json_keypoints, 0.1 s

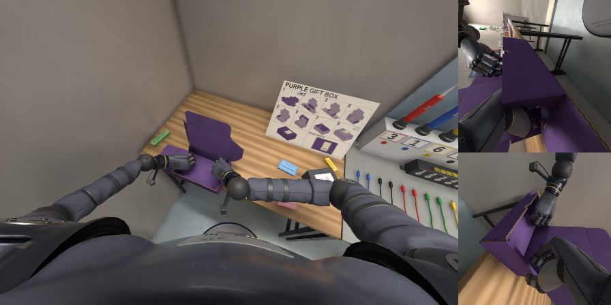R 404 47 83, 53 -21 -82, 39 92 1, 23, tips 15 28 124, 21 66 125, 4 66 125, -12 67 122, -28 69 109. L 478 238 17, 71 -19 -68, 26 97 0, 0, tips 13 -38 123, 17 -51 125, 4 -49 124, -13 -47 122, -28 -49 110. Base. Head 5 59. Camera 117 4 722, 52 5 -86, 9 -100 0
{"right": {"points": [340.8, 72.8, 181.8, 395.6, 27.2, 82.9, 412.6, 67.0, 83.4], "thumb": [15.2, 27.7, 124.4], "index": [20.6, 66.1, 125.2], "middle": [3.7, 66.0, 124.8], "ring": [-12.4, 67.1, 121.9], "little": [-27.5, 68.7, 109.1]}, "left": {"points": [392.9, 261.3, 98.3, 481.0, 248.1, 17.3, 475.8, 228.8, 17.2], "thumb": [13.0, -37.6, 122.6], "index": [16.7, -51.2, 125.0], "middle": [4.0, -48.8, 123.8], "ring": [-12.6, -47.1, 121.9], "little": [-27.6, -49.2, 109.7]}, "base": [0.0, 0.0, 0.000], "head": [0.087, 1.027]}

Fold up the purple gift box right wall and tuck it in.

{"right": {"points": [358.0, 83.6, 211.6, 387.4, 41.8, 100.2, 413.7, 83.7, 102.4], "thumb": [15.2, 24.7, 124.4], "index": [20.6, 69.3, 125.2], "middle": [3.7, 68.8, 124.8], "ring": [-12.4, 70.3, 122.0], "little": [-27.5, 71.9, 109.1]}, "left": {"points": [392.2, 263.8, 91.3, 482.1, 249.2, 12.4, 476.7, 229.9, 12.4], "thumb": [15.7, -58.4, 113.9], "index": [19.3, -36.4, 119.0], "middle": [4.4, -44.8, 121.7], "ring": [-12.5, -47.7, 121.7], "little": [-27.5, -49.2, 109.7]}}
